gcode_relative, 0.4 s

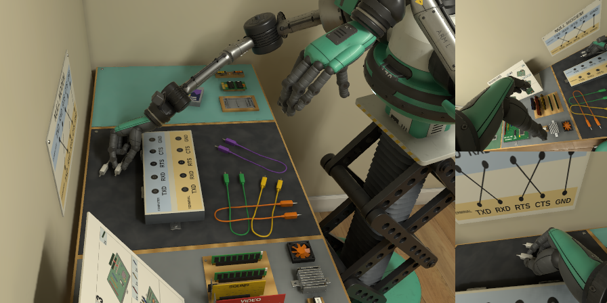R 714 -188 846, 37 57 -73, 84 -54 1, 0, tips 15 36 124, 16 58 125, 6 44 71, -10 40 63, -21 39 56. L 429 169 1215, 0 0 -100, -100 0 0, 96, tips 15 12 123, 21 -106 124, 4 -106 125, -13 -107 122, -28 -104 102. Base. Camera 842 734 1629, -33 -71 -63, -93 37 7

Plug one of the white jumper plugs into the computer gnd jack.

T1 G91 G1 X-17.9 Y-9.6 Z37.5 A-17.1 B-1.5 C12.3 S0.0
T1 M100 (thumb) 1.7 4.7 -2.3
T1 M100 (index) 1.1 -5.2 -2.9
T1 M100 (middle) 0.1 0.2 -3.6
T1 M100 (ring) 0.1 0.4 -2.6
T1 M100 (little) -0.6 0.3 -2.3
